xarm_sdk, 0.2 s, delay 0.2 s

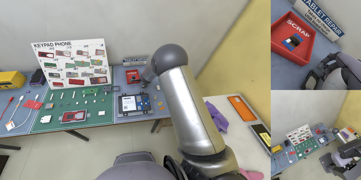R 593 -117 835, 1 5 -100, 95 -30 0, 31, tips 12 9 91, 13 69 92, 6 37 62, -8 34 55. Base. Camera 123 -8 1442, 57 -6 -82, -11 -99 0
arm.set_servo_cartesian([593.1, -117.1, 834.7, -179.8, -3.2, 72.4])
arm.set_gripper_position(327)
arm.move_thumb(12.5, 9.3, 90.8)
arm.move_index(13.0, 69.0, 91.7)
arm.move_middle(5.6, 36.8, 62.3)
arm.move_ring(-8.2, 33.9, 55.4)
base.move(0.0, 0.0, 0.0)

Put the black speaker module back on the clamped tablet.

arm.set_servo_cartesian([592.0, -117.9, 831.9, -180.2, -3.4, 72.9])
arm.set_gripper_position(324)
arm.move_thumb(12.4, 9.1, 90.6)
arm.move_index(13.1, 69.1, 91.7)
arm.move_middle(5.6, 36.7, 61.6)
arm.move_ring(-8.2, 33.8, 55.5)
base.move(-0.1, 0.2, 0.0)
